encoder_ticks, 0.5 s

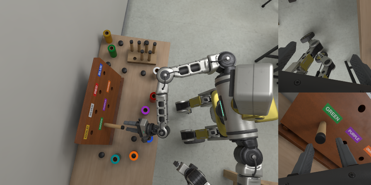R joints 82 1 -104 84 16 -96 52, 575 13 173, 90 -27 -33, 11 -62 78, 45. L joints 84 79 -77 136 94 -96 104, 300 280 182, 0 0 -100, 73 -68 0, 110. Torso joints 409. Base. Camera 512 80 1228, -3 -23 -97, -99 13 0
2985,2058,866,3009,2225,956,2637,45,3006,2941,1171,3592,3122,957,3232,110,409,0,0,2048

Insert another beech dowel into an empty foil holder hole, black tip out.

3016,2320,954,3252,2381,960,2603,45,3009,2942,1173,3592,3125,954,3233,110,407,0,0,2048
